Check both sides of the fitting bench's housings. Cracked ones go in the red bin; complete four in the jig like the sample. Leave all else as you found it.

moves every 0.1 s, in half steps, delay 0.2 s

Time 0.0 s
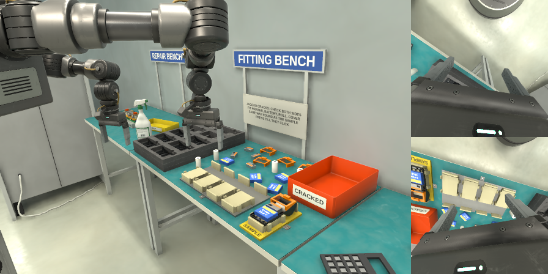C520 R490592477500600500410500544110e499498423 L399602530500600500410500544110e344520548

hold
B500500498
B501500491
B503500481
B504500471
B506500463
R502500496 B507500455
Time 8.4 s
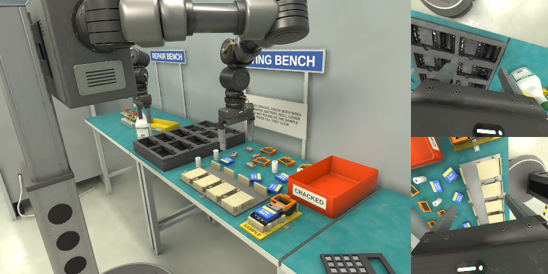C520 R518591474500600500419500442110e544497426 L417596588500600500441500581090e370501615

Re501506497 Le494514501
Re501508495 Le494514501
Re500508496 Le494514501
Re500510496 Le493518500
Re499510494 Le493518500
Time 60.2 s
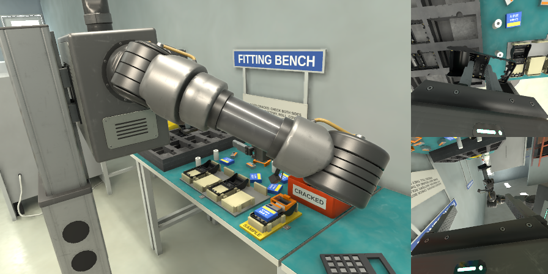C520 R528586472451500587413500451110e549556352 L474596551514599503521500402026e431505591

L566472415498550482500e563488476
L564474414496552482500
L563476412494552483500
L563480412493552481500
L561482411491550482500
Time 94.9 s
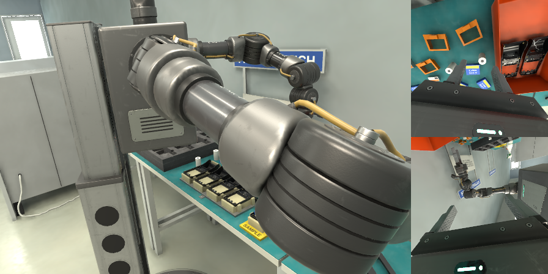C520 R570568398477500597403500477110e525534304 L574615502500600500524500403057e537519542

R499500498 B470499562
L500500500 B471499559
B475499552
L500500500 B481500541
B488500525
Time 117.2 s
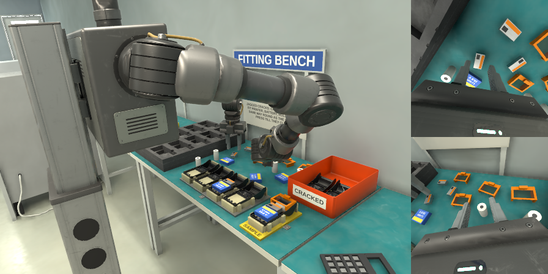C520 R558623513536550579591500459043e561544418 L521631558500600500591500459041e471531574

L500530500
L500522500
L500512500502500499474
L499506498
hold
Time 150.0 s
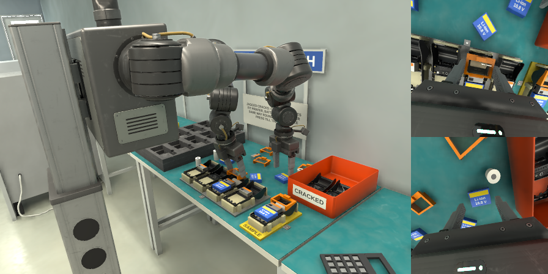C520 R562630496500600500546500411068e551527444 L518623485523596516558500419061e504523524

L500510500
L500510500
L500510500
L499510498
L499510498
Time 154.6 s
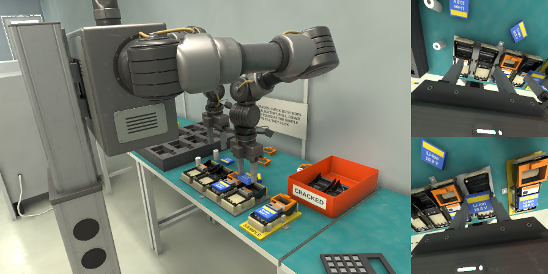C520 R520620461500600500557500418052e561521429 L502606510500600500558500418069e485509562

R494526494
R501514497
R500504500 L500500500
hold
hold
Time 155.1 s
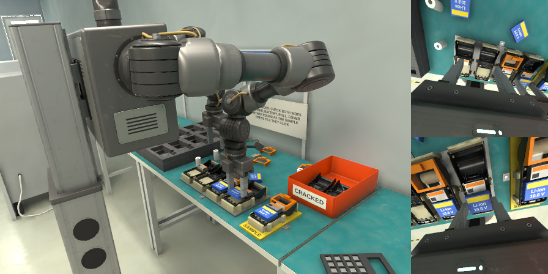C520 R515627457500600500558500418052e560527430 L502606510500600500558500418069e485509562

hold
hold
R499502498500498500500
R497506499
R497510499
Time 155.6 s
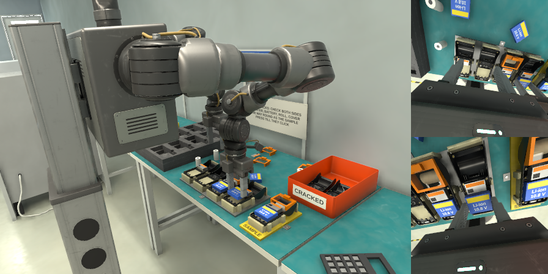C520 R515627457500600500558500418052e560527430 L502606510500600500558500418069e485509562

R500510500
R500510500
R500510500
R499512498
R499514498
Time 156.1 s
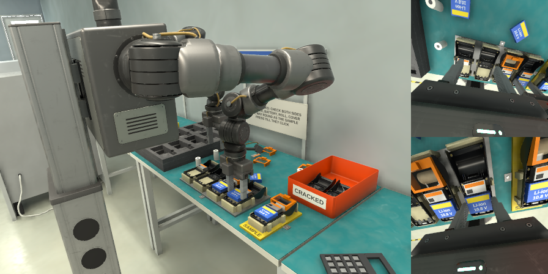C520 R515629457500600500558500419052e560529430 L502606510500600500558500418069e485509562

R499518498500500500500
R500516500
R500520500
R500524500
R500524500500500500500
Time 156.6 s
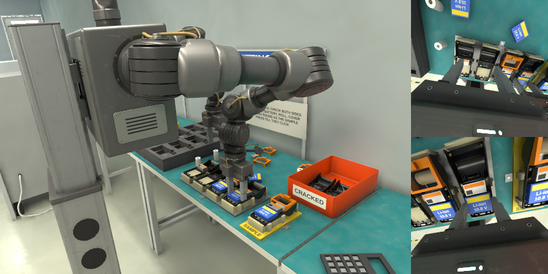C520 R515630457500600500558500419052e560530430 L501606510500600500558500418069e485509562

R503500501
R503500501
hold
hold
L500500500
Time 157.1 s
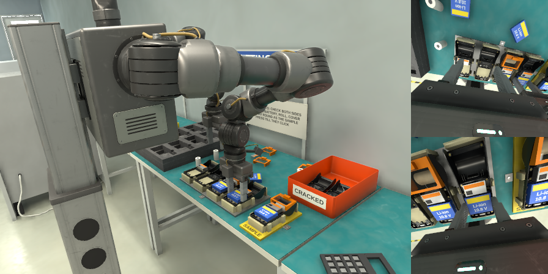C520 R515630457500600500558500419052e560530429 L502606510500600500558500418069e485509562

hold
R498500501500500500510 L498500504
R500500500500500500507 L491500515
L479500534
L462500565
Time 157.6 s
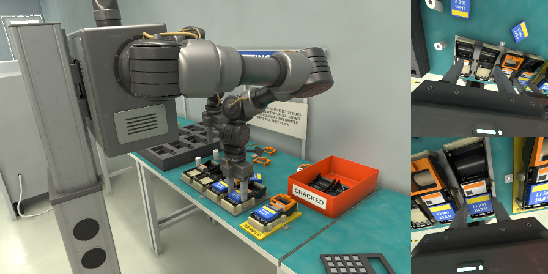C520 R515630457500600500558500419052e560530430 L501606511500600500558500418069e484509563

R498496501 L449500590
R498480501 L441500606
R498464513502496496500 L438500610e389490579
R498458546510480489500 L440500605
R496462582517462482500 L444500595
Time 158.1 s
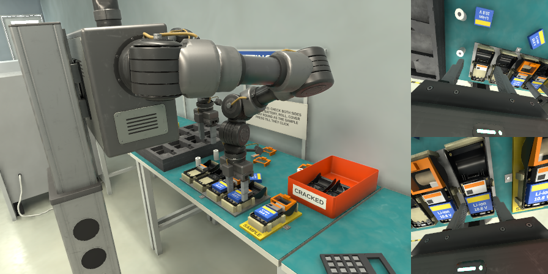C520 R515628457500600500559500419059e560527431 L490606532500600499558500418069e463508582

R493474603521452478500 L458500570
R492482613526448477484 L474500546
R490488614530448480500e475500539 L489500523
R491490611532448483500e485508518 L496500509
R487492613534448486500e499522498 L499500503
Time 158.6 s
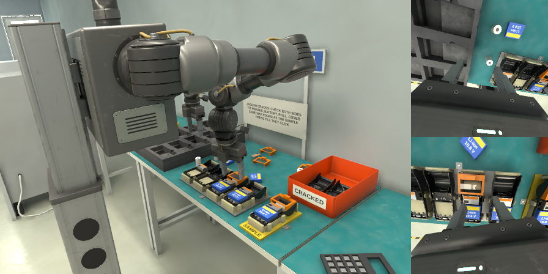C520 R513620481514597521584500446051e552522445 L479606551500600499558500418069e443508591

R484494615534448491500e512532481
R484496615536448494500e517536471
R483498614537448496500
R483498611538448500500
R482500612538448505500
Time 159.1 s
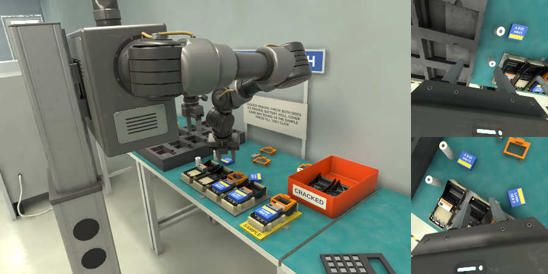C520 R509619511505585553600500491043e553530442 L478606552500600500558500418069e442508592

R481502610537448508500
R478504610537446510500
R479508604536448513500
R481514591532454513500
R486518565523466511500
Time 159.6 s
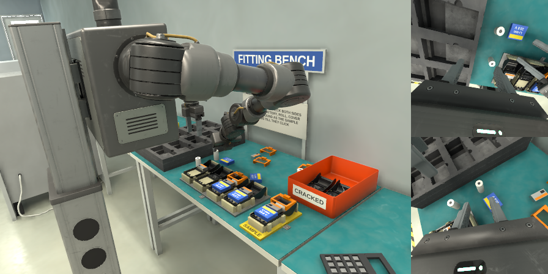C520 R504619541470563571593500538043e547543444 L478606552500600500558500418069e443508592

R491518538514480508500
R496514516506490506500
R499508505
hold
hold
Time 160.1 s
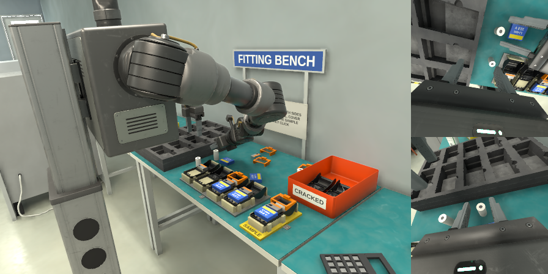C520 R501623554450550571582500558043e537552451 L478606552500600500558500418069e443508592

R500504500
R500520500502500499500
R500538500
R499548498
R500546500
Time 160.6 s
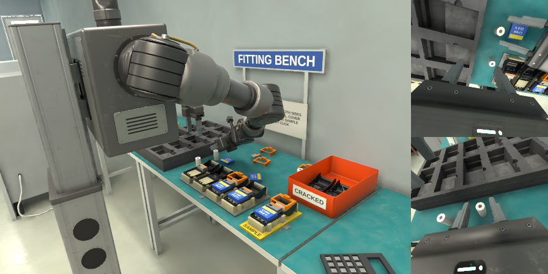C520 R501626554450550571582500558043e535556451 L478606552500600500558500418069e443509592

R502534499
R500516500500500500472
R500506500
R500504500
hold
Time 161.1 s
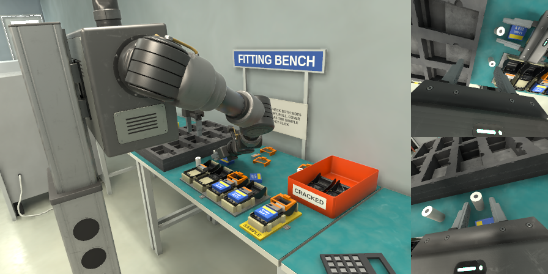C520 R501635554450549571581500558043e530562452 L478606552500600500558500418069e443508592

hold
hold
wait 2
R501480497499500498490
R501458495496500498500
R509432476489500493500
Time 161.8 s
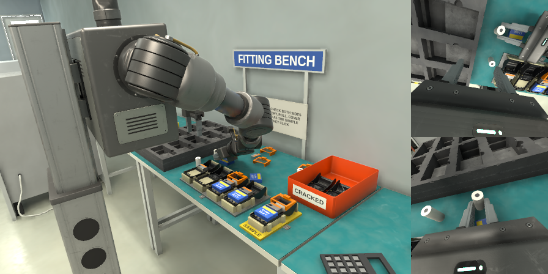C520 R501635553450550571582500558022e531561451 L478606552500600500558500418069e443509592

R515416451480500486500e582392478
R524420424468498478500e576368479
R529436405459498471500e553358491
R535454392451498466500
R536470387450498465500
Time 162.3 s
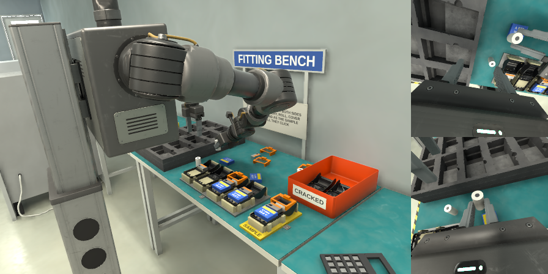C520 R505617542457567561582500558022e548532447 L479606552500600500558500418069e443508592

R540480384450500465500
R540486382449500466500
R541492379448500464500
R541496379447500462500e465448531
R542502381447500462500e468484531
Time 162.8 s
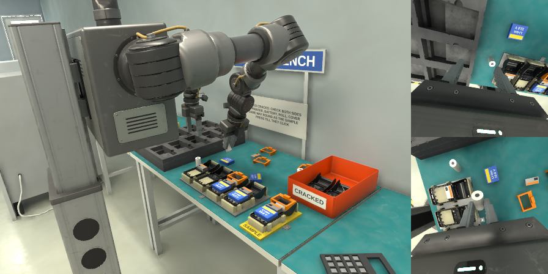C520 R515610512483596524581500558022e547504450 L479606552500600500558500418069e443508592

R541508379448500464500e474516530
R541516379448500464500e473530533
R538526385450500465500e464538541
R533546400457500468500e457552545
R525566419465502474500
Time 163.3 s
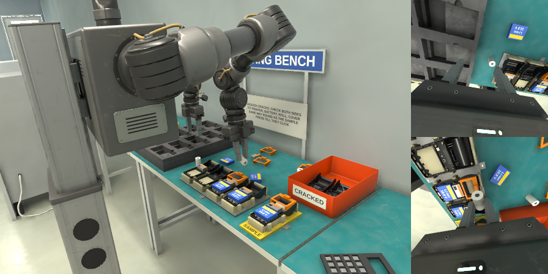C520 R526612480515597479581500558022e540507457 L479606552500600500558500418069e443509592

R514566454479502485500
R506552482
R501532497
R498516501
R498506501
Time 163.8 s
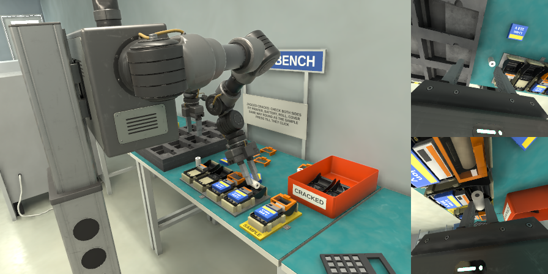C520 R530626466529587459582500558022e534521463 L479606552500600500558500418069e443508592

hold
hold
hold
R502504499
R503506501
R501508502498498501500
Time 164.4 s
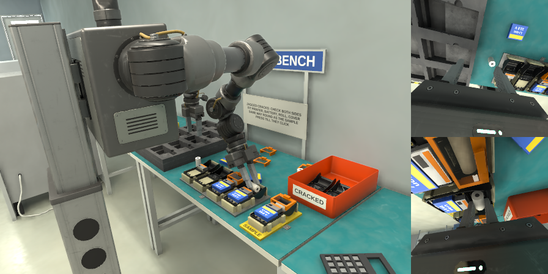C520 R530628467529587460582500558022e534522463 L478606552500600500558500418069e443509592

R500508500
R500508500500500500500
R500508500
R500508500
R500506500
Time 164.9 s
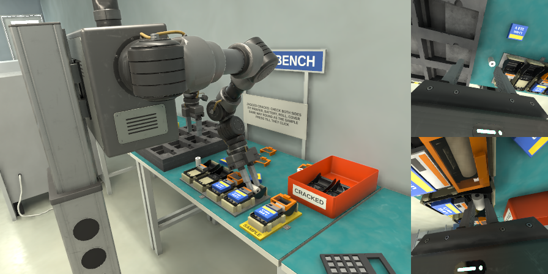C520 R531630467529587459581500558022e533524463 L478606552500600500558500418069e443509592

R500504500
hold
hold
R499500498500500500510 L511508495
R499500498500500500503 L526518493
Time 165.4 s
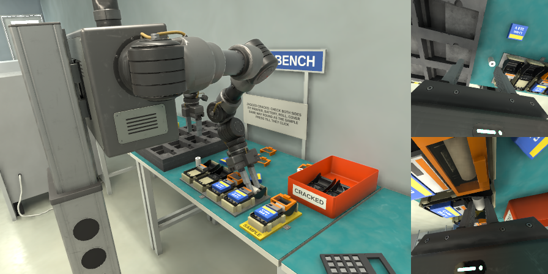C520 R531631467529587460581500558022e533524464 L478606552500600500558500418069e443509592

L550534486500498500500
R500498500 L570548481502496499500
R500482500 L585560474502494499500
R504464502501502502500 L589564474e582544454
R521452515509514504500 L586562476499496498500e576542451
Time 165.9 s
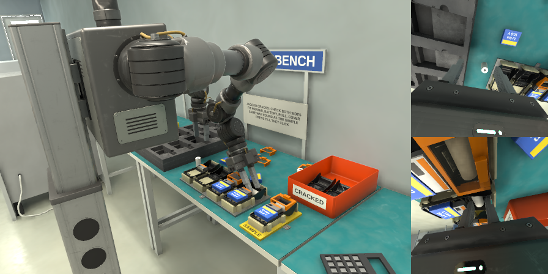C520 R531630467529587459581500558025e533523463 L490614549500600500559500419069e457516586

R542452531519530507500 L578556478499496498500
R559466543526544508500 L558542483
R571480555530550507540 L540526489501498497500
R573494558534550505540 L520514495
R576498559536552501540 L508506498
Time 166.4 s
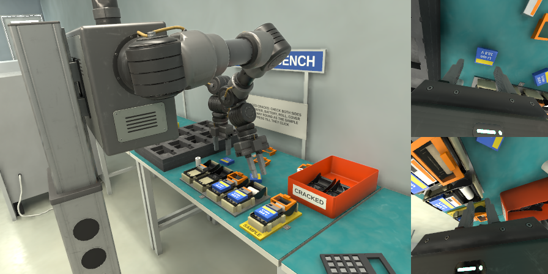C520 R540620474516593467593497537025e545514454 L510628543500600500562500421069e472525575

R579502560536552497530
R581506560535552495500 L502500499
R581508560534550491500
R581510560532550487500
R583514559532550483500
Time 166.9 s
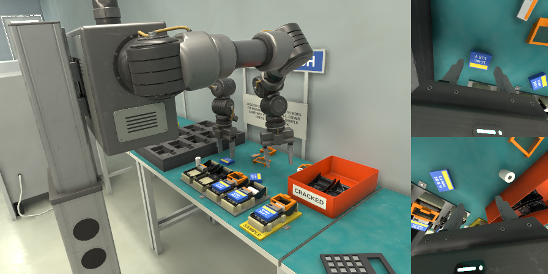C520 R561620490507599493599492489070e553518443 L512630542501600500562500422069e472526574

R583518559530550480500
R583522555527546479500
R575526550522542479500
R555526537517532482500
R531524523511518487500
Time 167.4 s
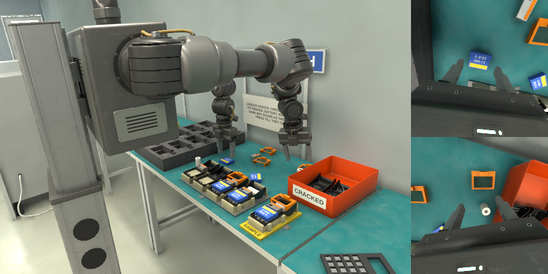C520 R583624504524596512582486445070e550529446 L512630542501600500562500422069e472526574

R515518512505508492500
R503510505e494520506
R500506500
hold
hold
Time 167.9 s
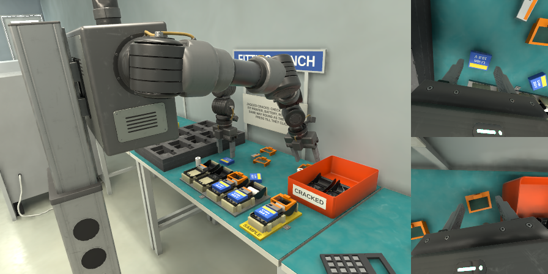C520 R590629509532594514573484434070e546535449 L512630542501600500562500422069e472526574

hold
L498512501
L498524501501500502500
L499530498
L499528498
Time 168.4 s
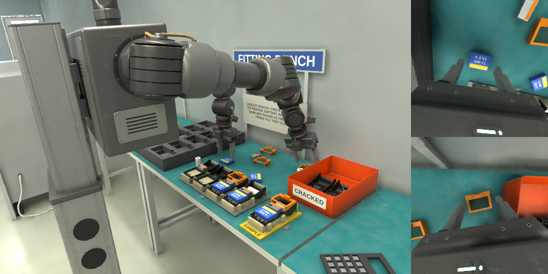C520 R590629509533593514574484434070e546535448 L512632543500600500562500422069e473528574

L500520500
L500512500500500500476
L500506500
L500504500
hold
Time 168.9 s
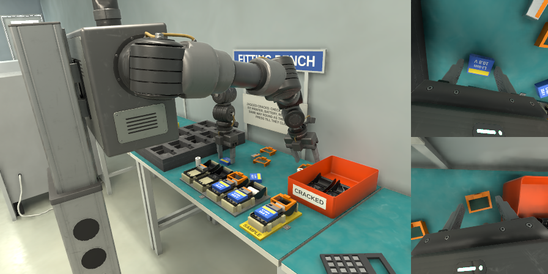C520 R590629509533593514574484434070e546535448 L512637543500600500562500422055e473531573

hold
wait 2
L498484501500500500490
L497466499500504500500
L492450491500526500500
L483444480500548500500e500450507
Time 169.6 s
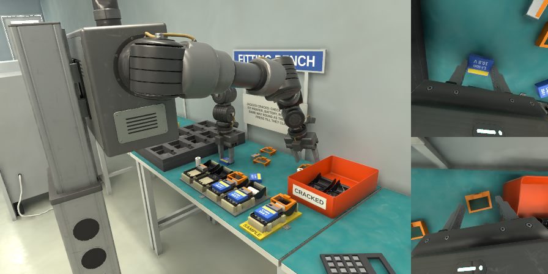C520 R590629509533593514574484434070e546535448 L512635543500600500562500422052e473529574

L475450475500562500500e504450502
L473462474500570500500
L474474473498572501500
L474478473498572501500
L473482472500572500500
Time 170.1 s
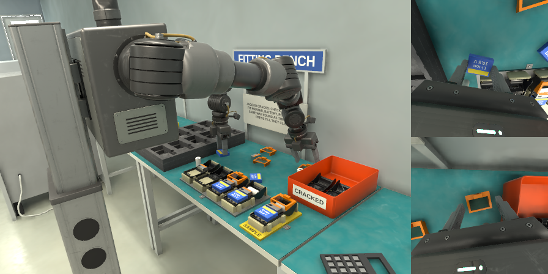C520 R590629509533593514574484434070e546535448 L506623537500600500517500401052e473518575

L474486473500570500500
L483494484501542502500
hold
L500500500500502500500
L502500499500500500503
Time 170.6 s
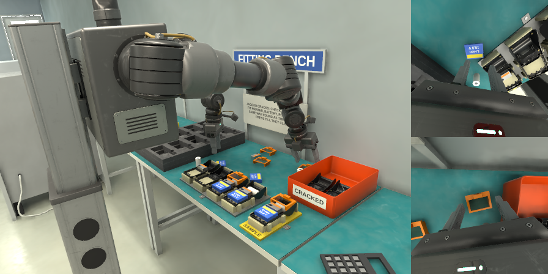C520 R590629509533593514574484434070e546535448 L501620532500600501466501406042e474515574

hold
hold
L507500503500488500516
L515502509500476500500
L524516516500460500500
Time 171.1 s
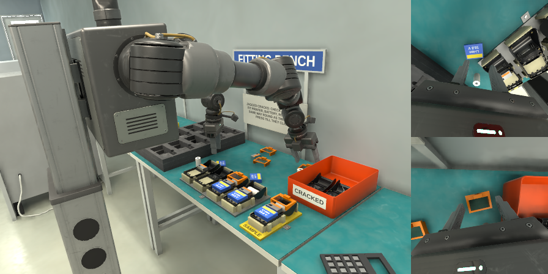C520 R590629509533593514574484434070e546535448 L501620532500600501466501406052e474515573

L529530520499450498500
L520542514499462498500
L509542506
L502530499500498500500
L501516497
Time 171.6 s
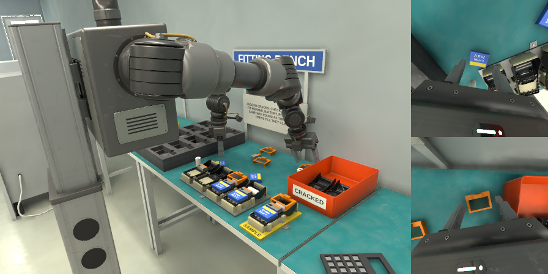C520 R590629509533593514574484434070e546535448 L506627535500600500498500400061e474523573

hold
hold
hold
L501510502
L501522502500498500500
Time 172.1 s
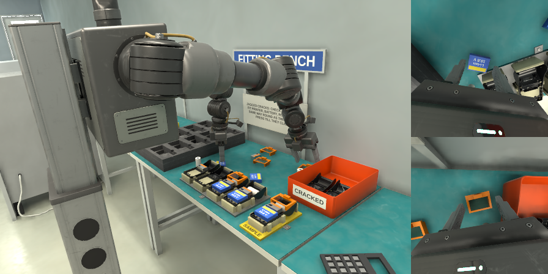C520 R590629509533593514574484434070e546535448 L507630535500600500498500400061e475524573

L500530500
L500530500
L500520500
L500512500500500500483
hold
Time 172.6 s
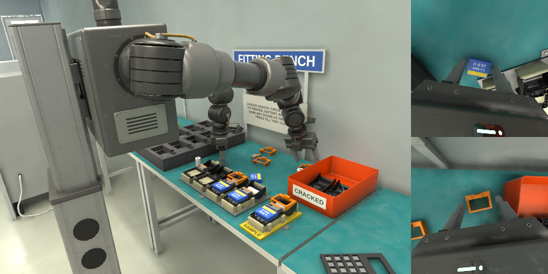C520 R590629509533593514574484434070e546535448 L507636535500600500499500400061e475529572

L500504500
hold
L500502500
hold
hold
L500502500500500500490
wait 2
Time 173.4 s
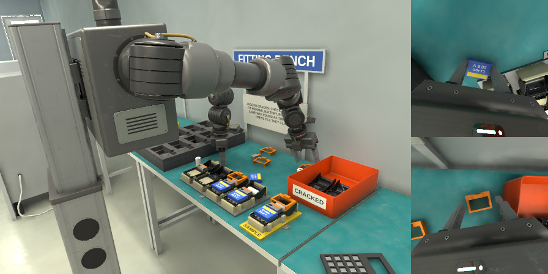C520 R590629509533593514574484434070e546535448 L507637535500600500499500400052e475530572

L500484500
L500462500500502500500e502468503
L499430498500506500500e501442506
L494410494500514500500
L483426484500536500500
L474460476500560500500
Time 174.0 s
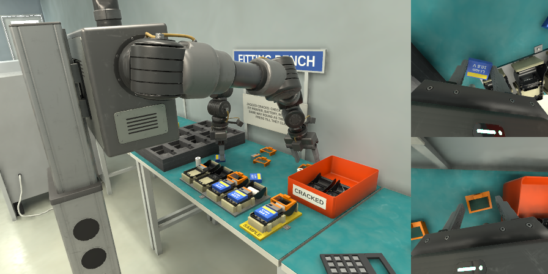C520 R590629509533593514574484434070e546535448 L507624535500600500494500400052e474519573

L469484472501572502500
L469490472501574502500
L469492472500574500500
L468494470500574500500e509486492
L469496472498572501500e512490488
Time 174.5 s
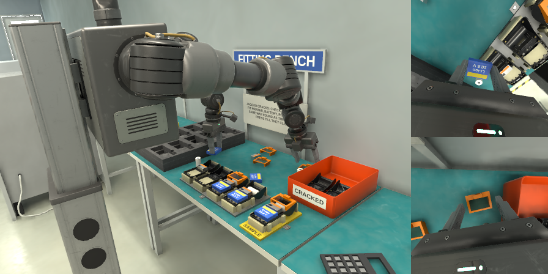C520 R590629509533593514574484434070e546535448 L499618528500600500437500423052e476514572

L471496471498572501500e512494488
L471498471500574500500e513500487
L469498472500574500500e517498482
L466500471501574502500
L468502470500574500500
